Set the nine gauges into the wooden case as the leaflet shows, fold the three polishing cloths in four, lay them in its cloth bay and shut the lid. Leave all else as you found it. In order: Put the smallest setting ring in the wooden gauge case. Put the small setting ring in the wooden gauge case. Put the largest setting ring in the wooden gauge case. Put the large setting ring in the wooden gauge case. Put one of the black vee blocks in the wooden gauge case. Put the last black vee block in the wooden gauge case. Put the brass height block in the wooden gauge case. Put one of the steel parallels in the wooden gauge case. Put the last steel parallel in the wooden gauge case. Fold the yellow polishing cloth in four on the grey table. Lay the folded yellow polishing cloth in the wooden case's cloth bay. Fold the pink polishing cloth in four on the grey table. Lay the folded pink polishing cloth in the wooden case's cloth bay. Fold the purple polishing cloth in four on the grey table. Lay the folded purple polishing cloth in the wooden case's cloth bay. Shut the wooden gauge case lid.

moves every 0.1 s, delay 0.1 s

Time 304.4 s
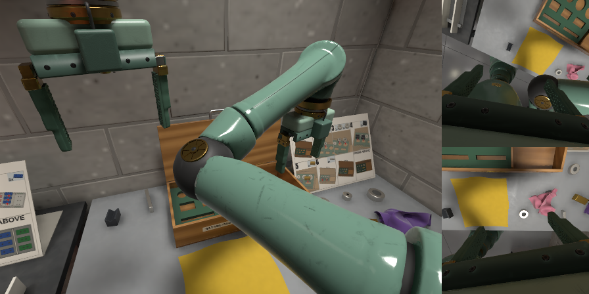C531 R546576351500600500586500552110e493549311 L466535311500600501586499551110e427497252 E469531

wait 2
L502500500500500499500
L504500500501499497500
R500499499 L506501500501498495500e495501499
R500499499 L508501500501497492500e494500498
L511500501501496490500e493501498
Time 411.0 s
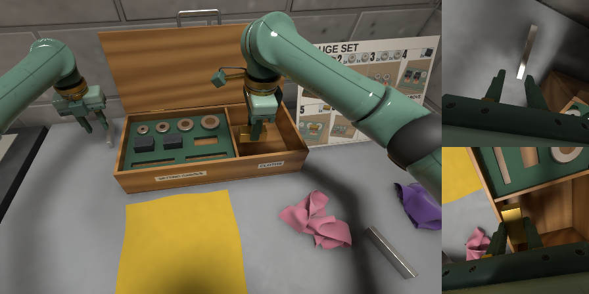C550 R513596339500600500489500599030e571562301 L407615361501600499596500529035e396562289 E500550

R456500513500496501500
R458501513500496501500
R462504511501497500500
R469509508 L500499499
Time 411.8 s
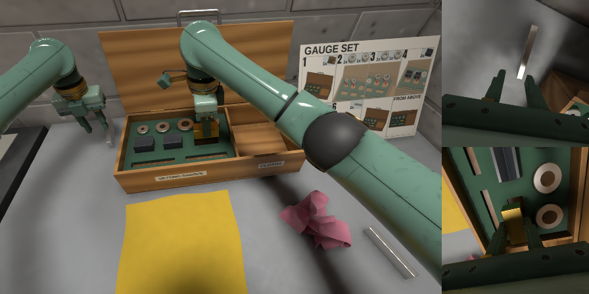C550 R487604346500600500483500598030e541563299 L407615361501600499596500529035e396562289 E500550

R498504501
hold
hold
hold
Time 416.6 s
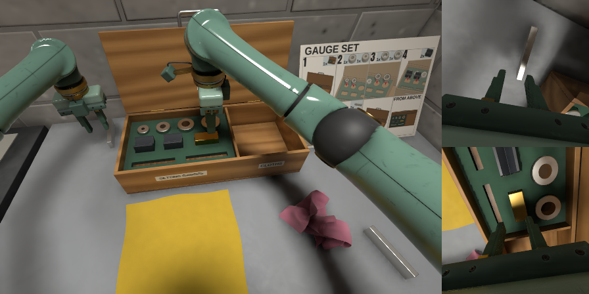C550 R496597343499600501489499599037e553563301 L408616363501600499596499529035e399562291 E500550

R546500477499513500500e555506497 L503504509
R544500476499513499500e553501495 L501504509
R544500477499513499500e552499493 L500505509
R545500478499512500500e551497490 L502505510
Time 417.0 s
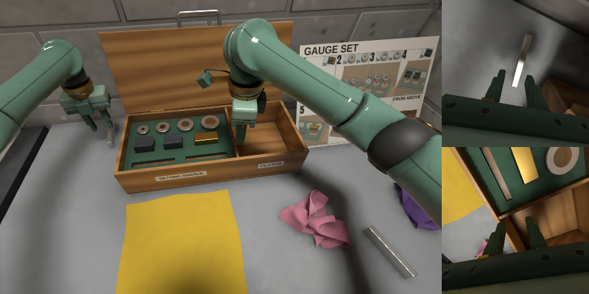C550 R515598334500600502508498600037e576565299 L408618367501600499596499529035e405561295 E500550

R546500478498512500500e549496486 L502505509501500500494
R546500477498513500500e547495483 L501506506
R544500476499513499500e545496480 L499508502
R544502476499512499500 L499509500
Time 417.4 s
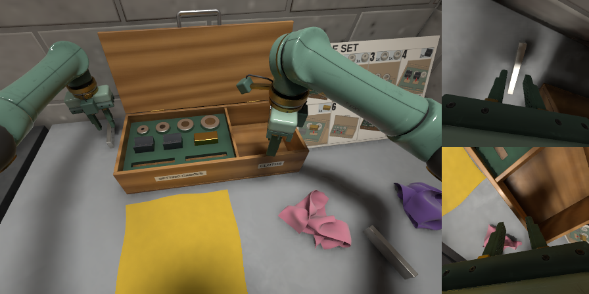C550 R535598324499600501528499596037e595563292 L408622369501600499596499529029e409561297 E500550

R544503476499513500500 L500509501
R544505475499515500500 L500509501
R543508473499518500500 L500508500
R542510472499519499500e537499462 L500508500
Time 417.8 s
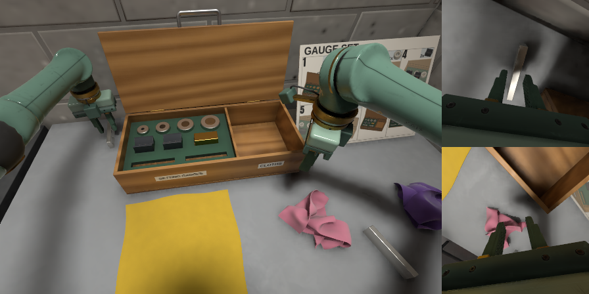C550 R551600315499600501545500589037e613562279 L408625369501600499596499528029e411561298 E500550

R542511472499520499500e534499459 L500508500
R542512472499520500500 L500505500
R542512472499519500500 L500502500
R542512471500519499500
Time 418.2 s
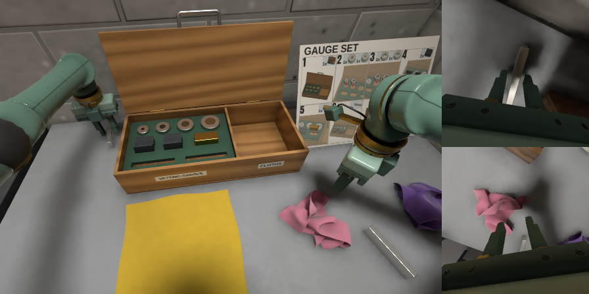C550 R568605303499600500569500573037e627560261 L408628370501600499596499529029e413562298 E500550

R540511472500519499500
R538512473500519500500
R534513474500518500500
R526515474500512500500
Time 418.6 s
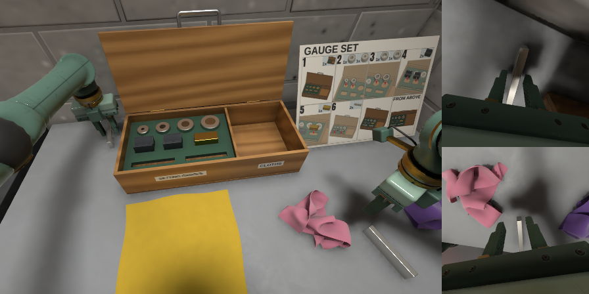C550 R583611292499600501586500552037e635550241 L408628370501600499596499529029e414562299 E500550

R520517475500507500500
R513519476500503500500
R510519478500502499500
R505512486
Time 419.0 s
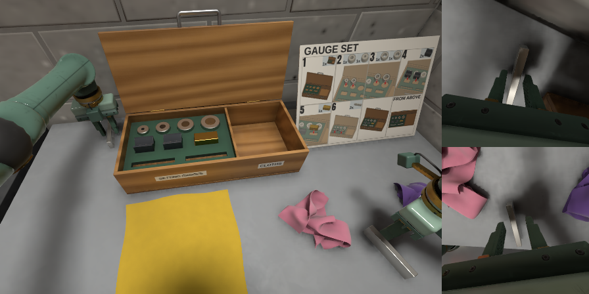C550 R590619282500600501589500545037e637540232 L408628370501600499596499529029e414562299 E500550

R502504494500501500500
hold
hold
R499506495
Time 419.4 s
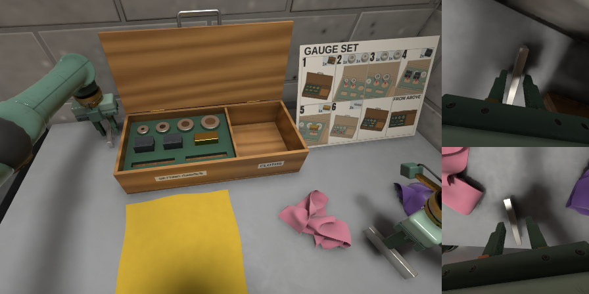C550 R590620281500600501590500544037e637539231 L408628370501600499596499529029e414562298 E500550

R499512490500501500493
R499514491
R500512495
R500513497
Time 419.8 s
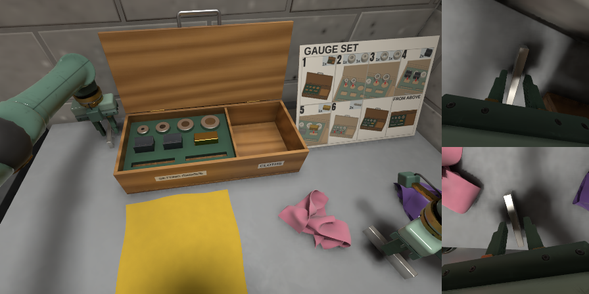C550 R590625278500600500590500543030e637540231 L408628370501600499596499529029e414562299 E500550

R501512498
R500508499
hold
hold
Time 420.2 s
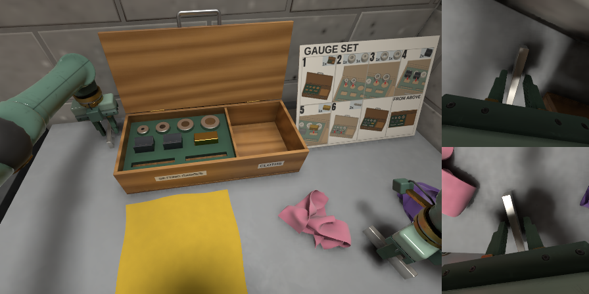C550 R590628277499600500590500543030e637542231 L408628370501600499596499529029e414562298 E500550

hold
R500499499500500500470 L500499500500500500470
hold
hold
L500500499
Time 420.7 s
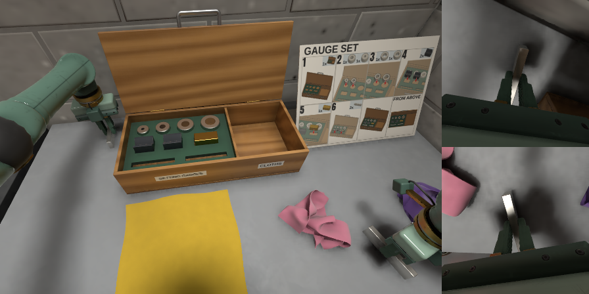C550 R590628277499600500590500544012e637542231 L408628370501600499596499528012e414561299 E500550

hold
hold
R499492504 L499488492
R499485507 L499476485
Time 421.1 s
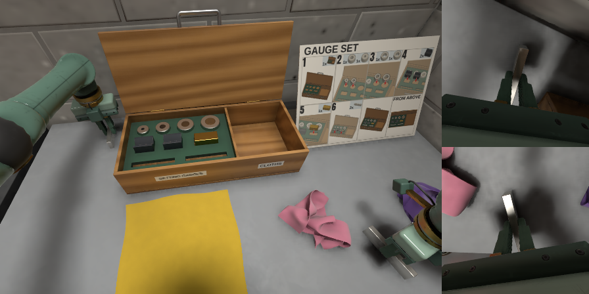C550 R590628278499600500590500543012e637542231 L408627369501600499596499529012e410563297 E500550

R497480509 L498468479
R495480510500499500500 L500468477500501500500
R493481512500495500500 L502468477499507500500
R491482514500491500500 L504469476499514499500
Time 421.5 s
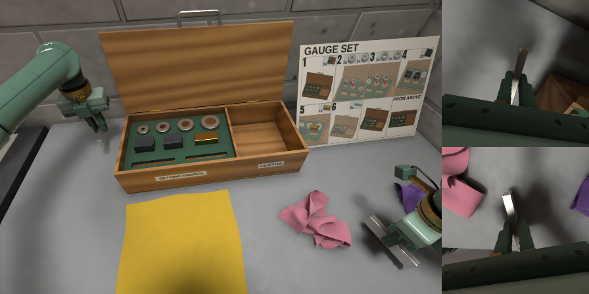C550 R588620282500600500589500546012e637543233 L408614360500600500597500525012e395563289 E500550

R488483515500490500500 L506469474499518499500
R487484516500490500500 L507470473500519500500
R486484516500489500500 L509471475500519500500
R486484516500489500500 L510475477499519499500
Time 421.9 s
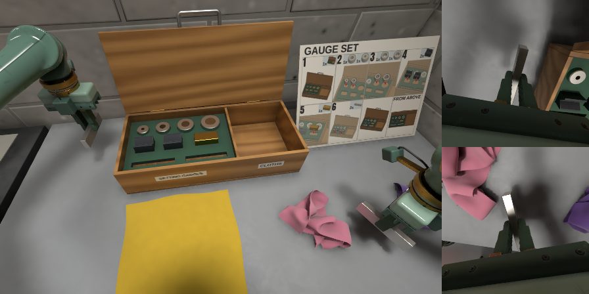C550 R583613289500600500581500559012e636549239 L411603350500600500600500499012e386560282 E500550

R486483517500489500500 L511481481499518499500
R486483517500489500500 L512487485499518500500
R485484516500489500500 L514491489500517500500
R484485515500489500500 L515493490500517500500
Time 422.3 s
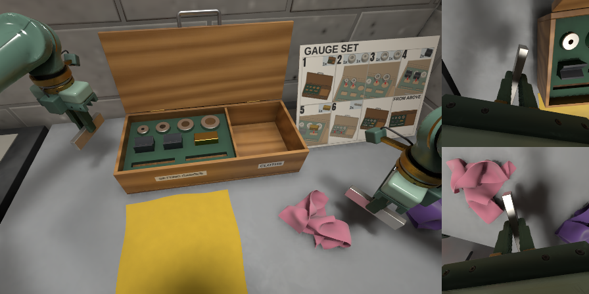C550 R577607296500600500570500572012e632556249 L416597343500600500596500474012e383558280 E500550

R482486514501487501500 L515495491500517499500e502505501
R480487514501484501500 L515496492500518499500
R478488514500482500500 L516497492500518500500
R477488514500482500500 L516496491500517500500
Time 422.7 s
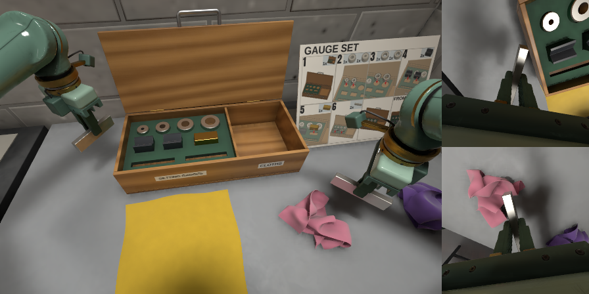C550 R569601302500600500552500585012e627559260 L422596340501600500587499450012e384560281 E500550

R476488514500482500500 L515497491500517500500
R476488514500482500500 L515497491500517500500
R476488514501482500500 L515497491500517500500
R478489512501484500500 L515496492500517500500
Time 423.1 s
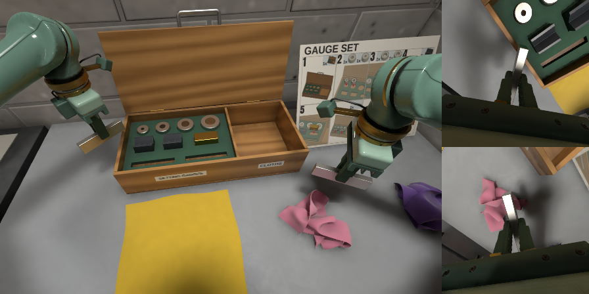C550 R558596309500600500525500597012e620560272 L430595336500600500570499428012e385560281 E500550

R486492507500490500500 L516497492500517499500
R495496502500496501500 L517497492500517499500
L518498493500516500500
L521499494500515500500e511506507
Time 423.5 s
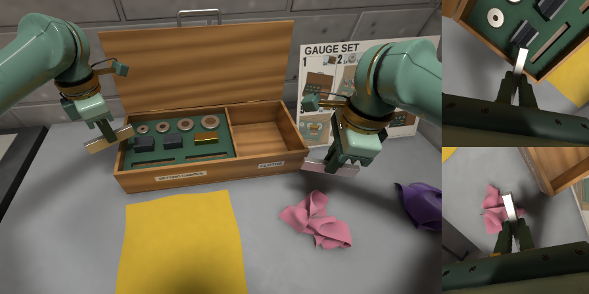C550 R556595311499600500519500598012e617560275 L436595334501600500553499415012e387561283 E500550

R500499499 L522500495500515500500
L522500495500515500500
L523500495500515500500e510498509
L523501496500515499500e510498509
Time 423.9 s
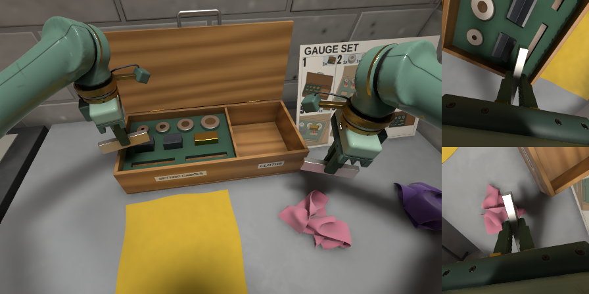C550 R556596311499600500519500598012e617560275 L445596332500600499533499406012e393563287 E500550

L521502496500515499500
L519505496500514500500
L514509497500509500500
L510513497
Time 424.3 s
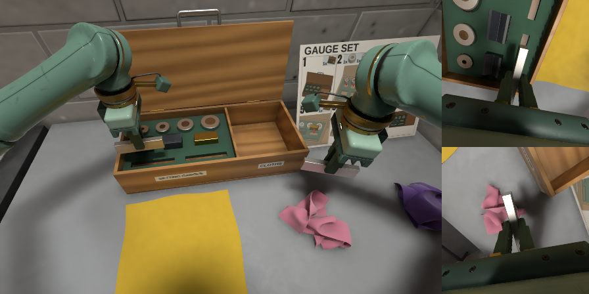C550 R556596311499600500519500598012e617560275 L453599330501600499514499401012e397565289 E500550

L506517498
L503518498
L501511499
hold
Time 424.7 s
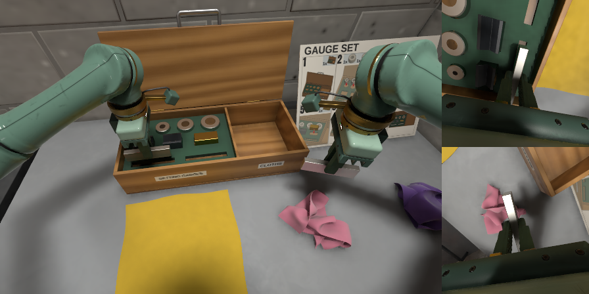C550 R556596311499600500519500598012e617560275 L455605330501600499514499401012e399570288 E500550

hold
hold
L501502498
L501505498
L502506498501501500500e503509497
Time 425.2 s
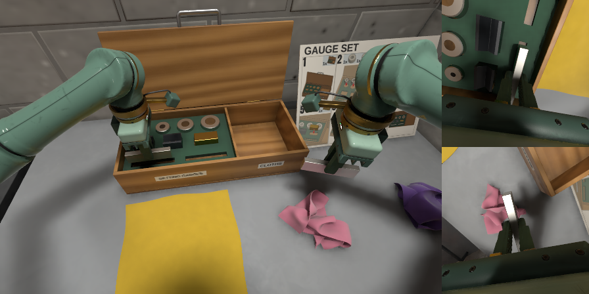C550 R556596311499600500519500598012e617560275 L455607330501600499515499401012e399571287 E500550

L502505498
hold
hold
hold
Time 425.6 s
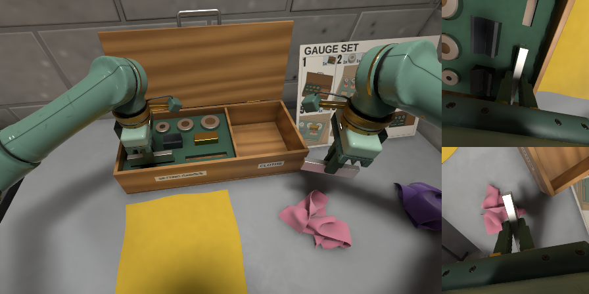C550 R556596311499600500519500598012e617560275 L456608329501600500514500401012e400573287 E500550

L499500499
L499501500
L500502500
L500502499
L500503499
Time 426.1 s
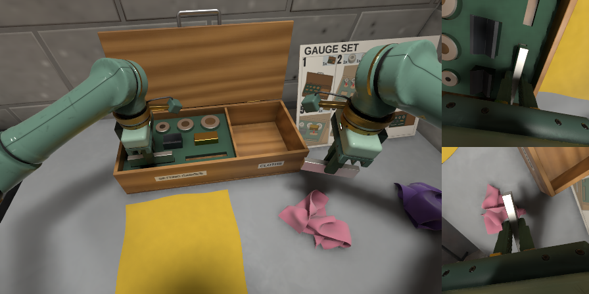C550 R556596311499600500519500598012e617560275 L455610329501600499514499401012e400574286 E500550

L500503499
L500503499
L500503499
hold
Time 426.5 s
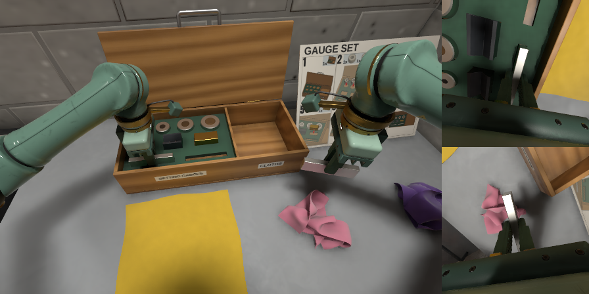C550 R556596311499600500519500598012e617560275 L456612329501600499514499401012e400576286 E500550

hold
hold
L500499500500500500514
L500499500500500500507
hold
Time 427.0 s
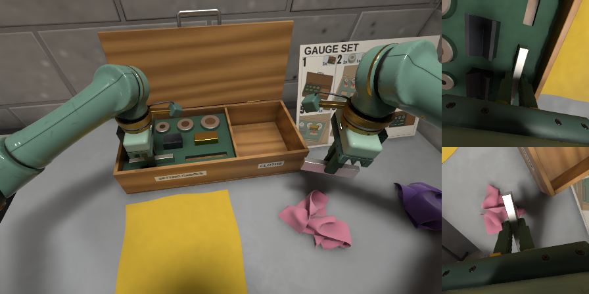C550 R556596311499600500519500598012e617560275 L456612330501600499514499401026e400576286 E500550

L499500499
L499492499
L499478499
L498466499
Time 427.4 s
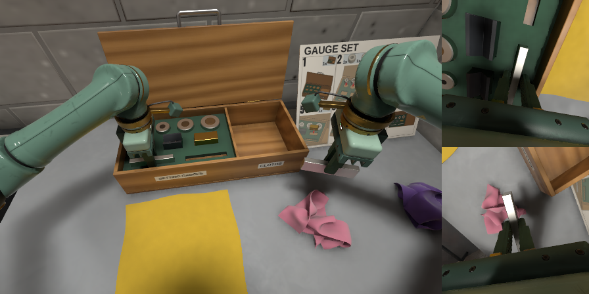C550 R556596311499600500519500598012e617560275 L455610330501600500514499401019e399573287 E500550

L496461499e493470510
L496468499e495476507
L498483499
hold
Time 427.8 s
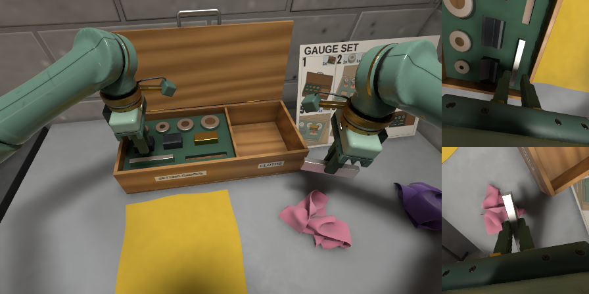C550 R556596311499600500519500598012e617560275 L454596330501600500514500401019e397563290 E500550

hold
hold
R488498505500498500500 L488499491500496500500
R477498510500495500500 L476497484500491500500
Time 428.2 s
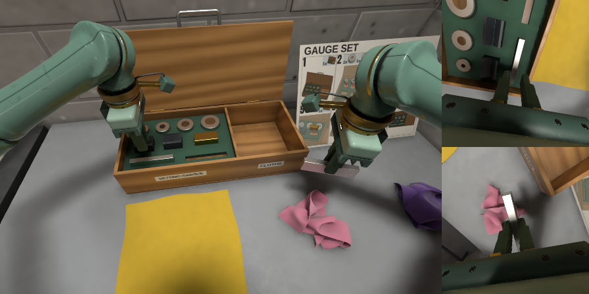C550 R554596312499600500518500598012e615560277 L452596328501600500516500401019e395563289 E500550

R470497513500494499500 L469497480500489500500
R471497513501495500500 L470497480499490500500
R472497513501495500500 L471497480499490500500e475495477
R472497513500494500500 L471497481499489500500
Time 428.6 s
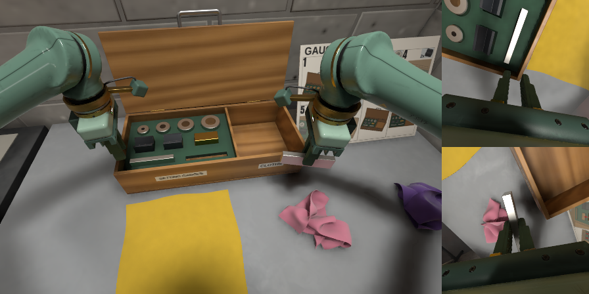C550 R543595317500600500510500599012e605560286 L440594321501600500530499405019e383560279 E500550

R471497513500494500500e472504518 L470497481500489500500
R471497513501495501500 L470497481500489501500
R472498512501495501500 L471497480499490501500
R472498513500494500500 L471497480499490500500
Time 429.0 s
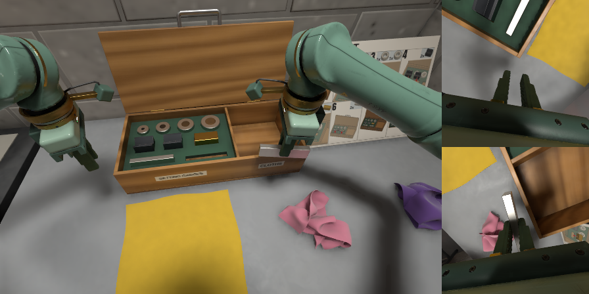C550 R531595323500600500502500600012e594562293 L428593313500600500545500411019e373557268 E500550

R471498512500494500500e473495514 L471497480499489500500
R470497511501495500500e473494512 L471497481500489500500
R469498510501495500500e472497510 L471497481500490500500
R468499508500495501500 L473497481500491500500
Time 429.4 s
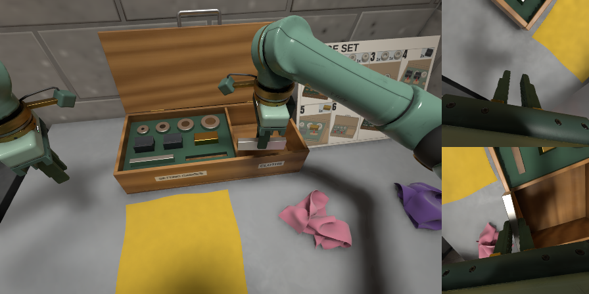C550 R518595328500600500494500600012e581560299 L415593305501600500558499419019e365551254 E500550

R467500506500496501500 L483498488499494500500
R466501506501496501500
R466501506501496500500
R467501505500496500500
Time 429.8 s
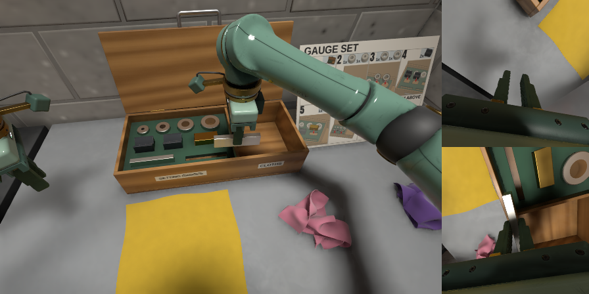C550 R504595331500600500488500599012e568560302 L411592302501600499562499422019e363549248 E500550

R469502504500496500500 L500499499
R473504504501496501500e470508498
R479508503e476511497
R485512502
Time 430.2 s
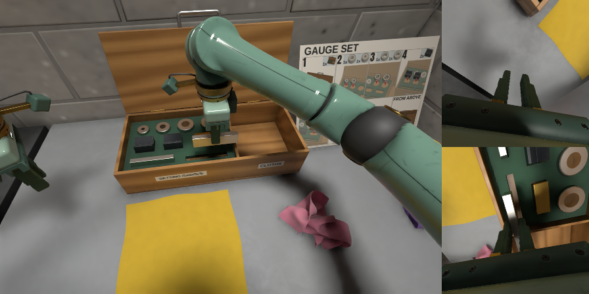C550 R493598333500600500483500599012e556562302 L411592302501600499562499422019e363549249 E500550

R491515501500500500500
R495516500
R496517499
R496515499
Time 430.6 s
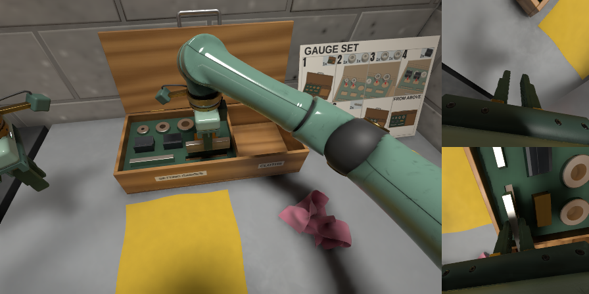C550 R489605333500600500483500599012e552567300 L411592302501600499562499422019e363549249 E500550

R498509500
hold
hold
R500498499
R500499499
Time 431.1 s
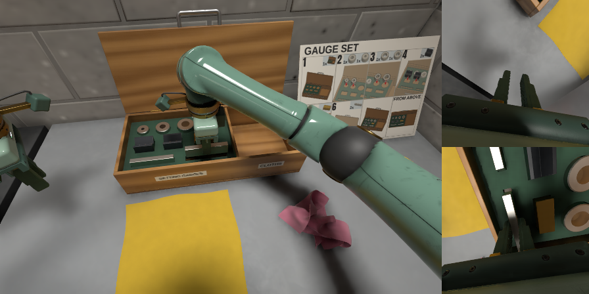C550 R489607334500600500483500599012e551568299 L411592302501600499562499422019e363549249 E500550

R500500499
R500502498
R499503498
R499503498
R499501499500501500500
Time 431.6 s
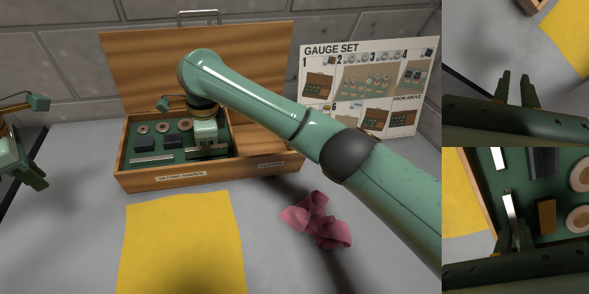C550 R488609333500600500483500599012e551570299 L411592302501600499562499422019e363549249 E500550

R500499499
hold
hold
R500500500
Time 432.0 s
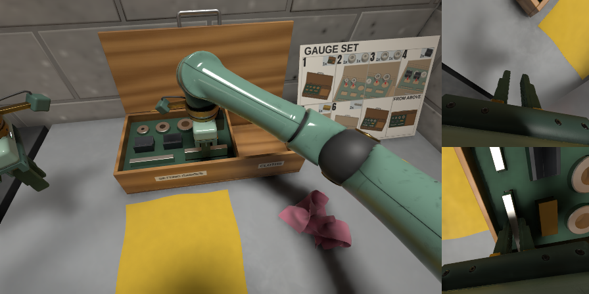C550 R488609333500600500484500599012e551570299 L411592302501600499562499422019e363549249 E500550

R500502500
R500504499
R500504499
R500504500
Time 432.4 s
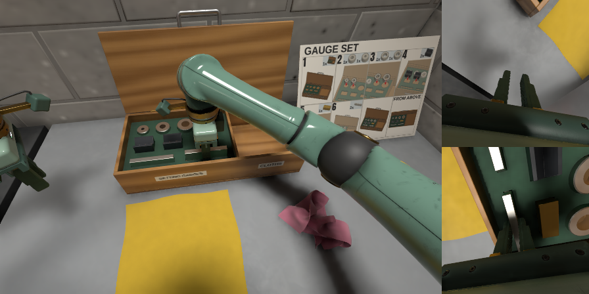C550 R488611333500600500484500599012e551571298 L411592302501600499562499422019e363549249 E500550

R500503500
R500502499
hold
hold
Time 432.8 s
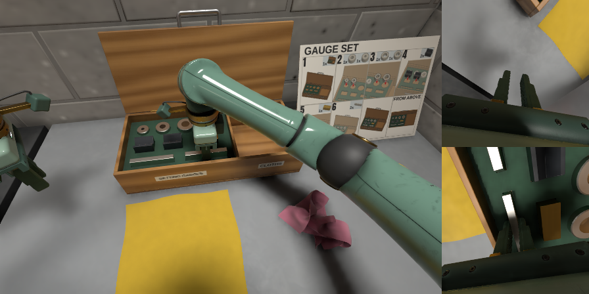C550 R488612333500600500484500599012e551572298 L411592302501600499562499422019e363549249 E500550

hold
R501499500500500500514
R501499500500500500507
hold
hold
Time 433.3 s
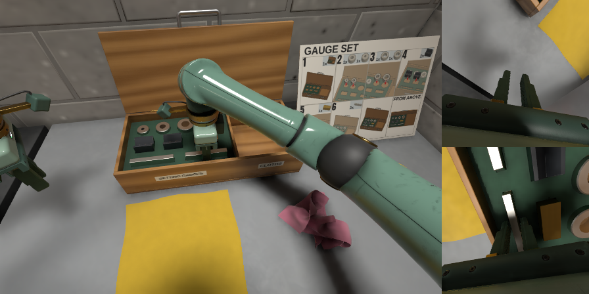C550 R488612333500600500484500599019e551572298 L411592302501600499562499422019e363549249 E500550

R500492499
R500478499
R501466500
R503463500e504477509
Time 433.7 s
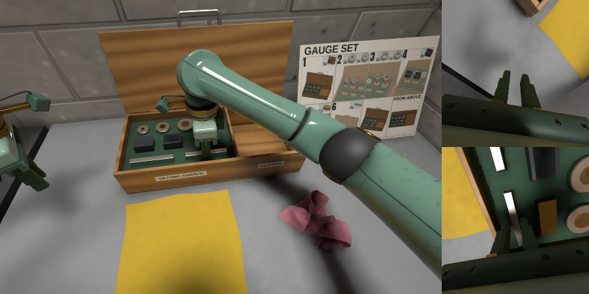C550 R489604333500600500484500599019e552566300 L411592302501600499562499422019e363549249 E500550

R512472497500501500521e513484507
R524486492500502500500e527493503
R534496488500503500500e537499500
R537501486499504500500e540501498
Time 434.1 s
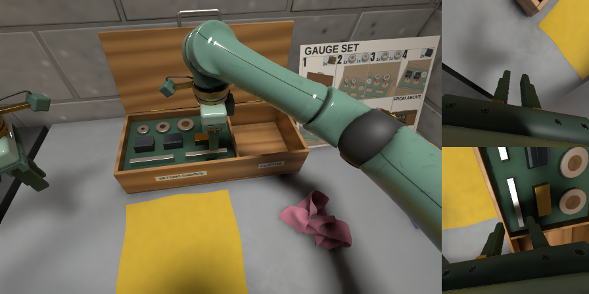C550 R497597331499600501486499599040e562563302 L411592302501600499562499422019e363549249 E500550

R536502486499504500500e539501497
R536501486499505500500e539500495
R536501485499505499500e539500492
R536500485499504499500e536498491
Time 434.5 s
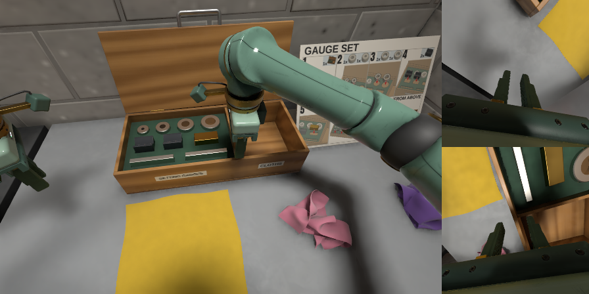C550 R512598325499600501493499600040e578563299 L411592302501600499562499422019e363549249 E500550

R536501486499504500500e537500488
R536501486499504500500e536500486
R529501489500503499500
R515501494
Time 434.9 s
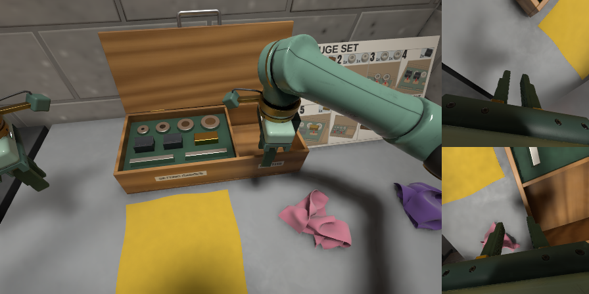C550 R526598320499600501498499600040e592563294 L411592302501600499562499422019e363549249 E500550

R503501497499501500500
hold
hold
R501499500 B496501502
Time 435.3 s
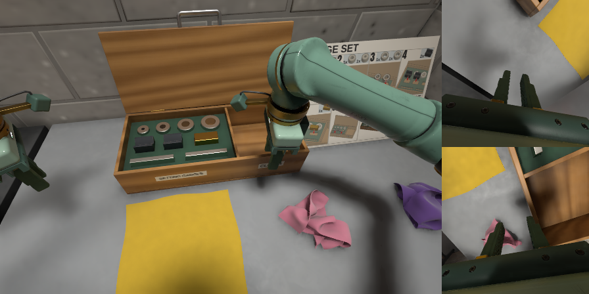C550 R527598319499600500499500600040e593563294 L411592302501600499562499422019e363549249 E500550

B485503509
B470506519
B457509528
B448511534
